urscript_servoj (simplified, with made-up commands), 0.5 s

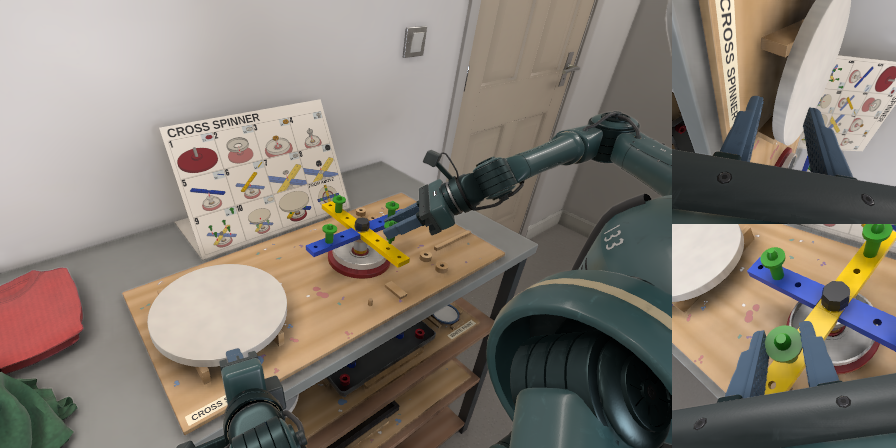R joints 92 34 -97 118 -135 47 60, 485 28 143, 57 57 -59, 71 -71 -1, 29. L joints -47 50 38 128 -112 30 81, 402 401 68, 88 -21 -44, 42 -10 90, 38. Torso joints 337. Base. Camera 2 531 588, 67 -51 -54, -59 -81 3
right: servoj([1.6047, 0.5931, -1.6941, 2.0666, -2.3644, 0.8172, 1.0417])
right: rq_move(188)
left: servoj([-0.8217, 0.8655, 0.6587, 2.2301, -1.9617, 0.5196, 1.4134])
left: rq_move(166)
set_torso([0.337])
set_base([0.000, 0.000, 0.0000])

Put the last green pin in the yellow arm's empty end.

right: servoj([1.5238, 0.5851, -1.6987, 2.0833, -2.5260, 0.8372, 1.0880])
right: rq_move(255)
set_base([0.000, 0.000, 0.0003])
